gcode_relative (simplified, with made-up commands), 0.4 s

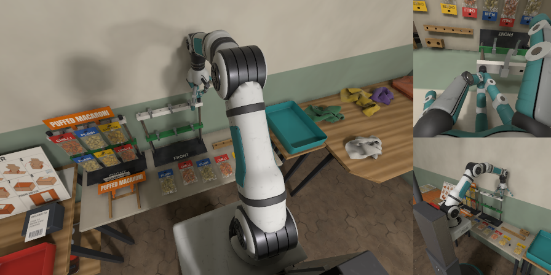R 710 -45 412, 0 0 -100, 77 64 0, 0, tips 0 -4 146, 107 -35 134, 5 4 150, -6 5 148, -107 -35 134. Base. Camera 14 162 1007, 57 -20 -79, -33 -94 0

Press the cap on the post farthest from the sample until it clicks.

G91 G1 X-0.2 Y0.2 Z-12.8
M100 (thumb) 0.0 -11.2 6.5
M100 (index) -6.5 1.9 4.3
M100 (middle) 7.0 10.0 7.1
M100 (ring) -6.6 8.6 6.5
M100 (little) 6.1 2.0 4.1
